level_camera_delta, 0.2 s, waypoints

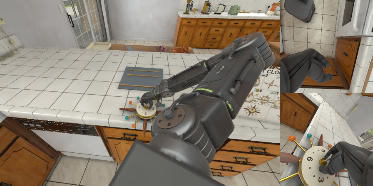R 39 537 457, 0 100 0, -88 0 48, 16, tips 13 19 105, 13 59 105, 5 37 62, -8 33 54, -18 33 49. L -629 434 -555, -65 44 -62, -33 -90 -29, 21, tips 10 -18 104, 17 -47 105, 0 -56 107, -8 -34 51, -18 -31 46. Base. Head -62 43. Camera 604, 0 68 73, 100 0 0

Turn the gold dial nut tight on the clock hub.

R500500500500500500501t500502500i500501501m499500501r500501501l500500501 L500500500500500500501t501500500m500500500r500500500l501499500 B500500500
